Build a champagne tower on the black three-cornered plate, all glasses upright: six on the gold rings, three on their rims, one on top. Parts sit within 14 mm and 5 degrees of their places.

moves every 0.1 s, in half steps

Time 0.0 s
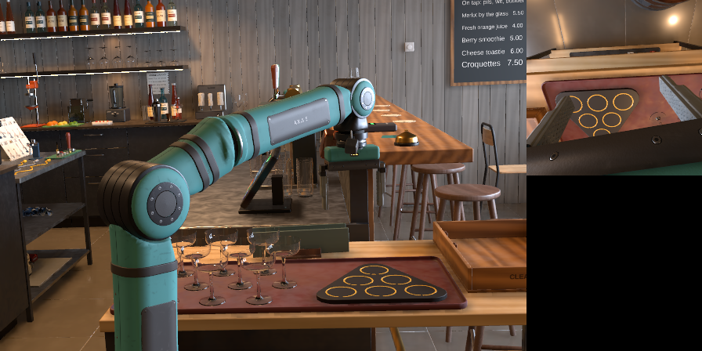C510 R546581614500600500401500490110

R497498498500500500496
R493502510
R484508528
R468518558500508500500
R450526588500518500500
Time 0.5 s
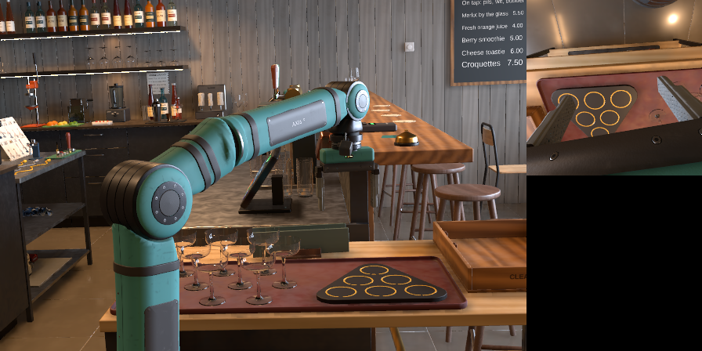C510 R542583620500600500400500492106

R438534611500526500500
R432536625500532500500
R430540628503536500500
R429540632503538500500
R427540631503538500500
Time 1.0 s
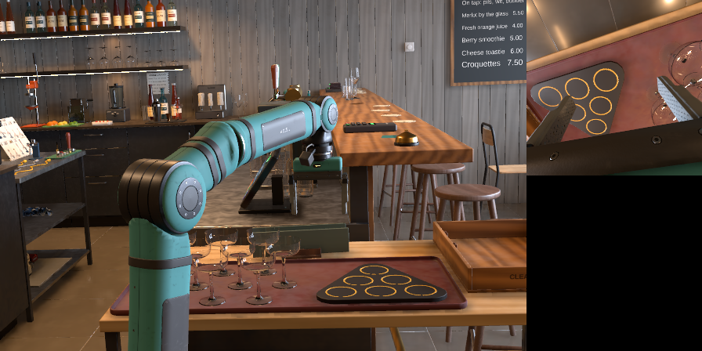C510 R528592648500600500402500518106

R429540632502538501500
R430542630502538501500
R430544628502536501500
R434544619500532500500
R443540605500526500500
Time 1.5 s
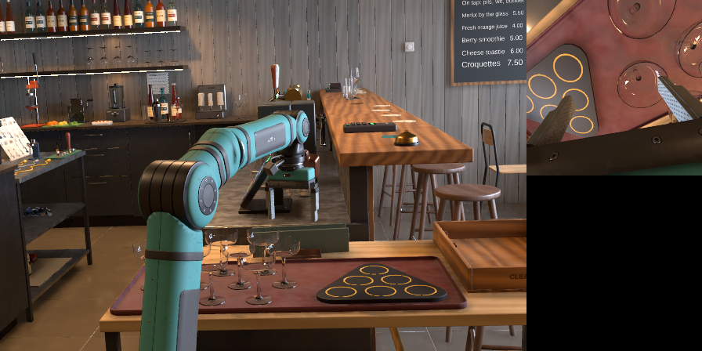C510 R514602676500600499410500543106

R455536582500518500500
R467530556
R480522530
R490510513503500500500
R496502502
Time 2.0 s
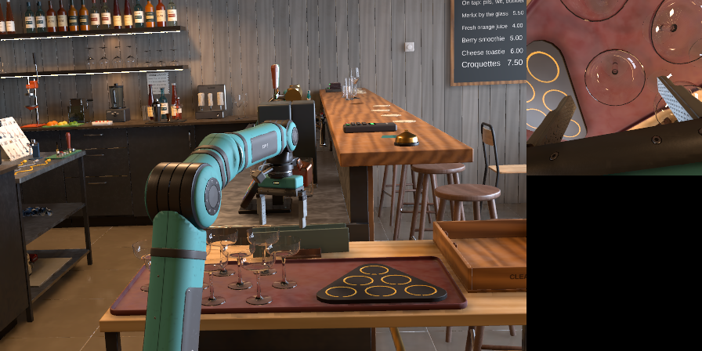C510 R508608686500600500413500549106

hold
hold
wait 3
R498494496
hold
hold
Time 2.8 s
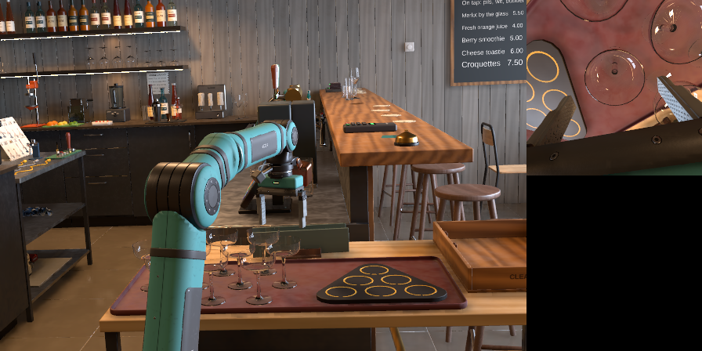C510 R508607686500600500413500548106

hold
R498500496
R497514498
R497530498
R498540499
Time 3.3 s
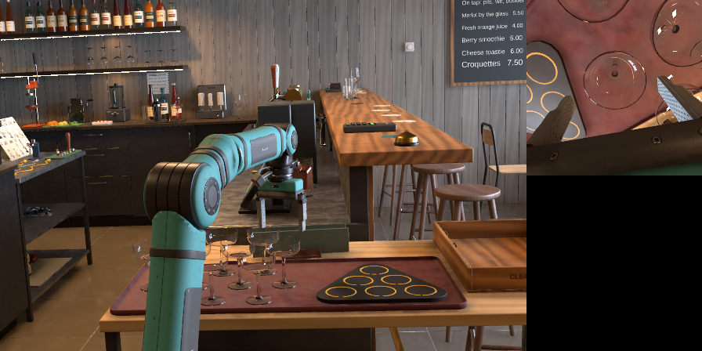C510 R508611686500600500413500548106

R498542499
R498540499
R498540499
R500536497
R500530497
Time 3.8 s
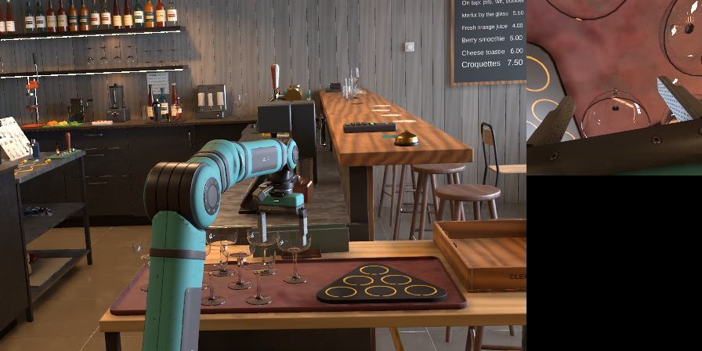C510 R508620686500600500412500548106

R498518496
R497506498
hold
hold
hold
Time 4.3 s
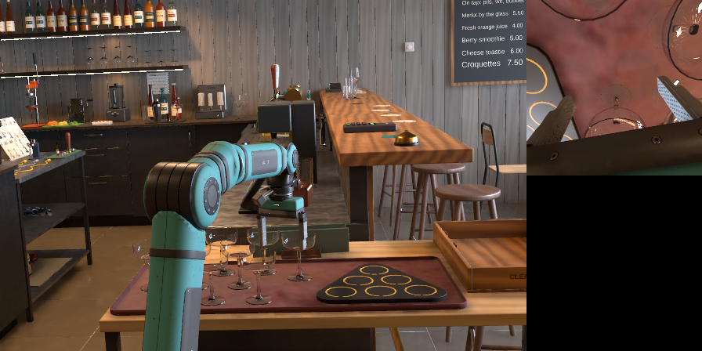C510 R508622686500600500413500548106

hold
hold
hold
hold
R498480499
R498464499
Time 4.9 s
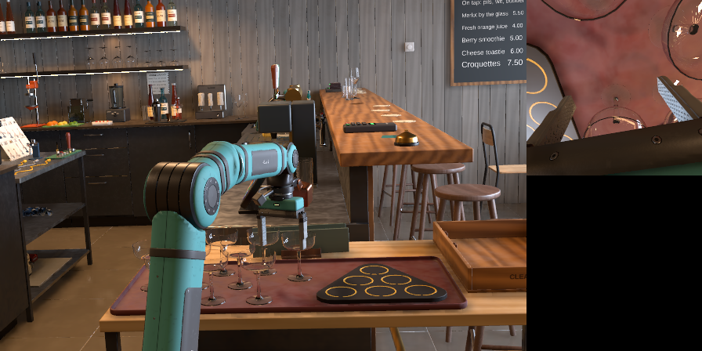C510 R508621686500600500413500548106

R504450501500496500500
R511448506500490500500
R526456522500476500500
R537466541500464500500
R544482554500458500500
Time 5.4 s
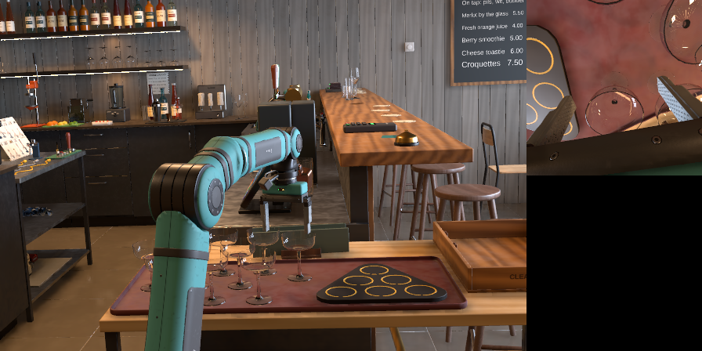C510 R512612690500600500407500538106

R543498558500458500500
R533508546500468500500
R522514530500480500500
R510510513500490500500
hold
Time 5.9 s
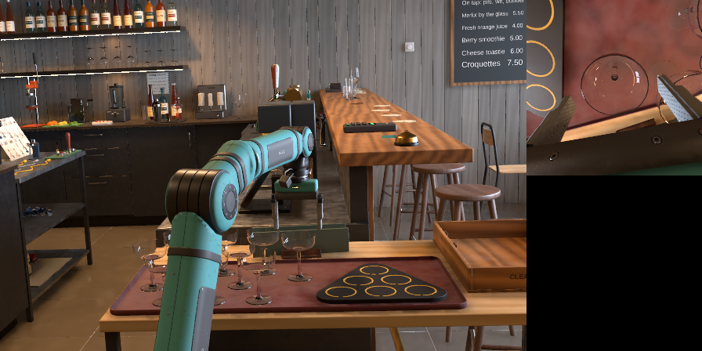C510 R519613699500600500401500516106

hold
hold
R498516499
R497534500
R497544500
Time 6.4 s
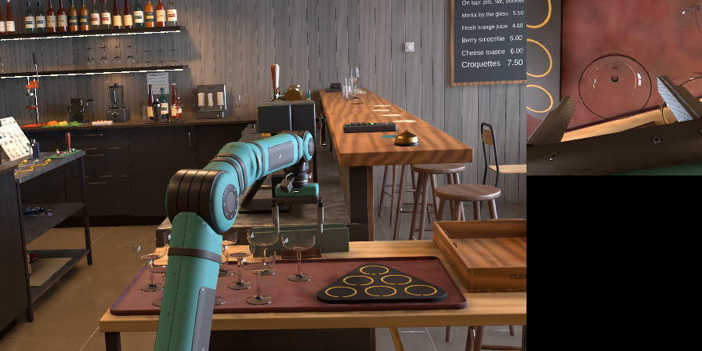C510 R519617700500600500401500516106

R498540499
R498524496
hold
hold
R498496499
hold
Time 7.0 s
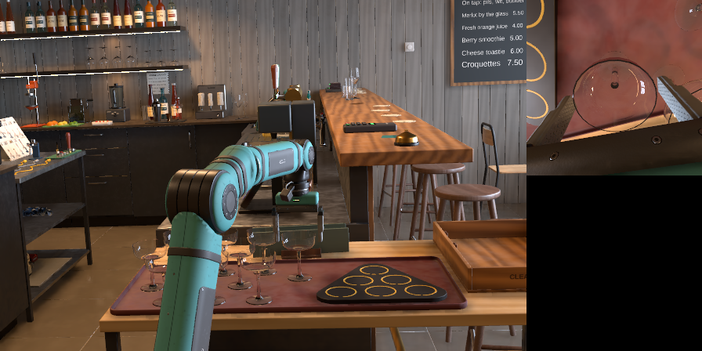C510 R519622700500600500401500516106

R498496499500500500480
hold
hold
hold
R500494497
R501484496
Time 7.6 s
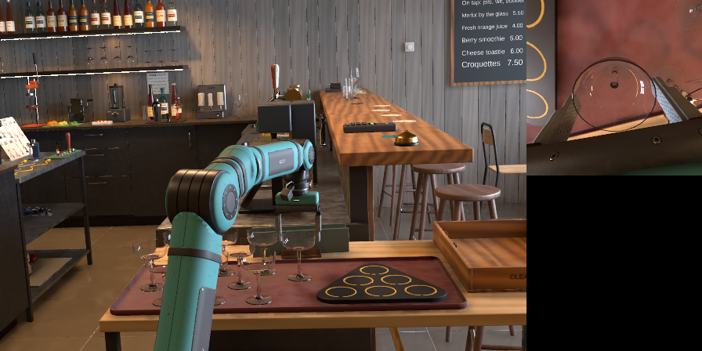C510 R519622700500600500401500516093

R509468492500500500504
R530454478501502498500
R556446463
R587448446502506501500
R605452435500508500500
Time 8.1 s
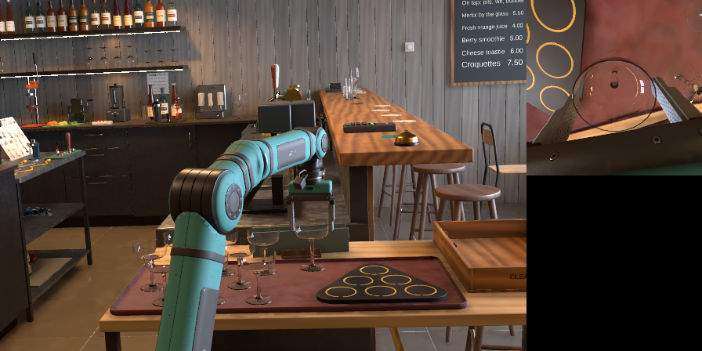C510 R530613693500600500402500518093

R620466426500510500500
R625476422498510499500
R626486421500510500500
R628494422501510498500
R626500421501510498500
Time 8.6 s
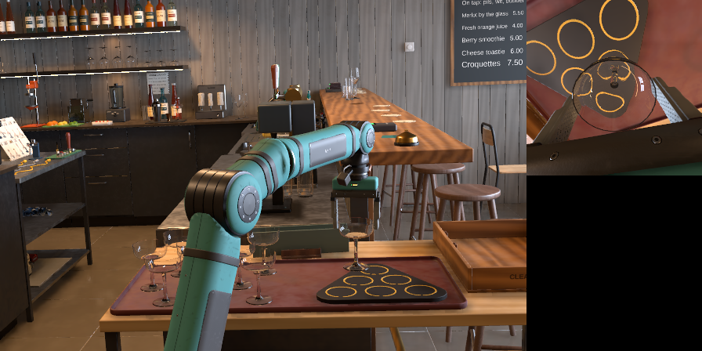C510 R558609676499600501403499525093

R626504421500510497500
R625508422498510499500
R623512425498508499500
R610516433500506500500
R592516442500506500500
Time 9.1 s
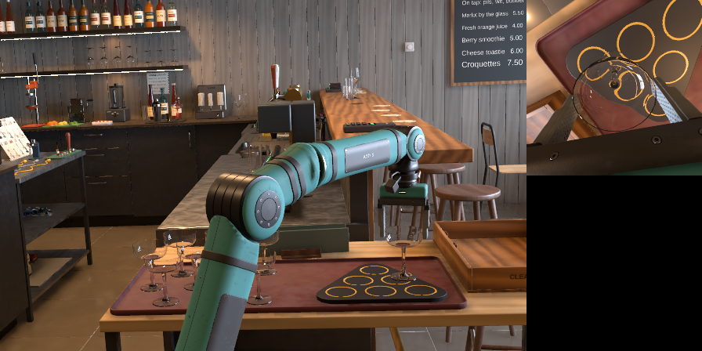C510 R585612660499600501405499531093

R566516457
R543516470
R522512484
hold
hold
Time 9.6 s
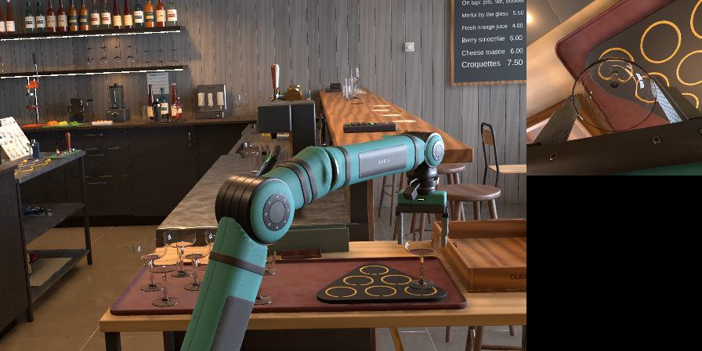C510 R592616656499600500406499533093

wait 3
R497506500
R497516500
R497518500
R498512499
R497506498
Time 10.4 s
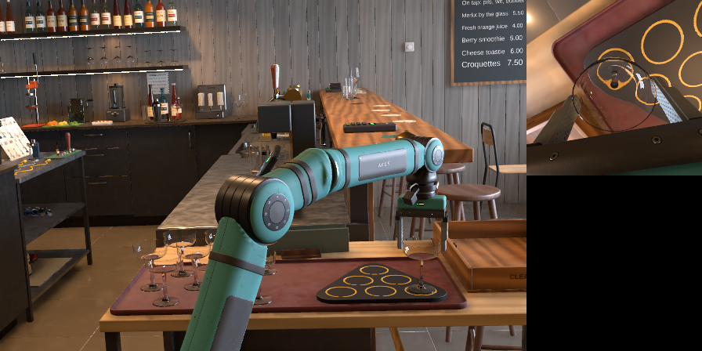C510 R592619656499600500406499533093

hold
hold
R498500499500500500500
hold
R498496499
hold
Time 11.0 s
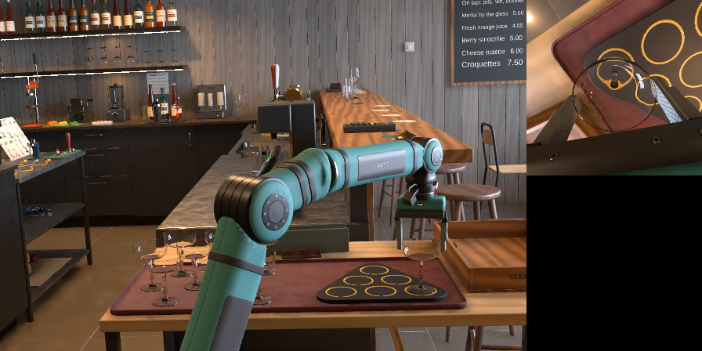C510 R592619656500600500406500533093

hold
hold
R498496496500500500513
hold
hold
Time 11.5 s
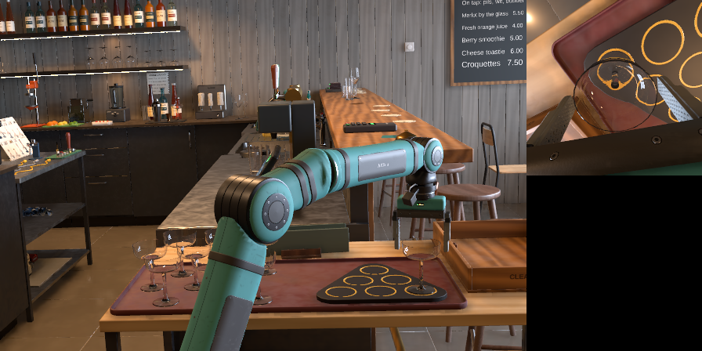C510 R592619656500600500406500533106

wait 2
R498484499
R498466499
R484454498
R466452499
R427454500
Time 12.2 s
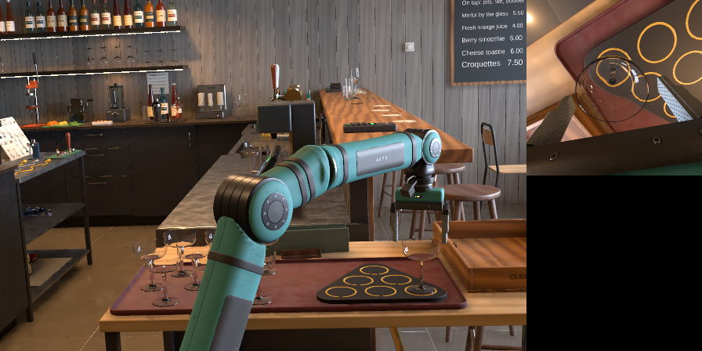C510 R590613656500600500406500533106

R392458500501502498500
R362466500501506498500
R344478499500506500500
R340490501500508500500
R338496502
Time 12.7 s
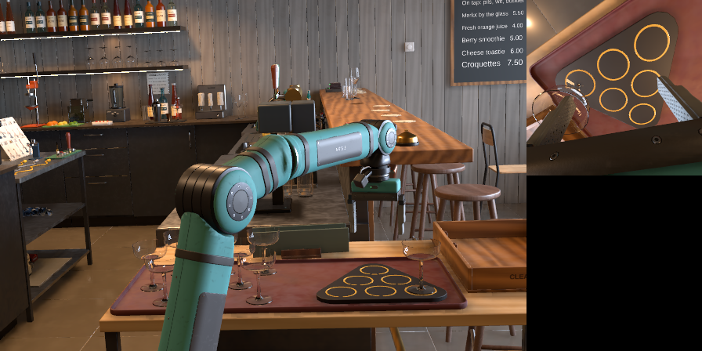C510 R562607657501600500407501536106

R338500502500508500500
R338502502
R338506502500508503500
R338508502500508503500
R339510500502508501500
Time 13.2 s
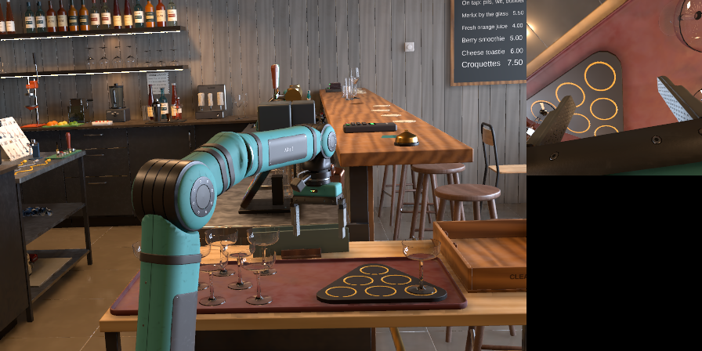C510 R527608658501600500409501541106

R340512501502506501500
R352514500502506501500
R369516500
R399518501
R429518501
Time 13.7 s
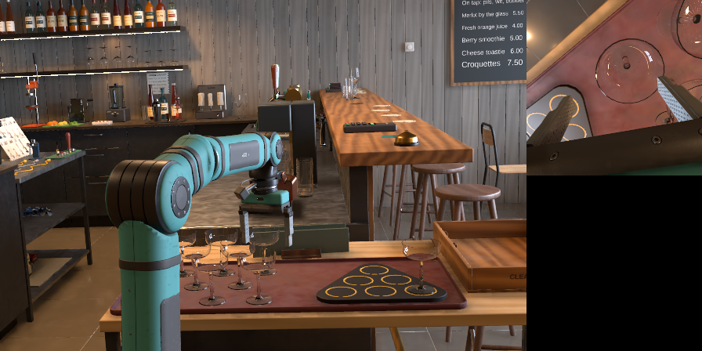C510 R496612658501600500410501545106

R460514500
hold
hold
hold
R501516498
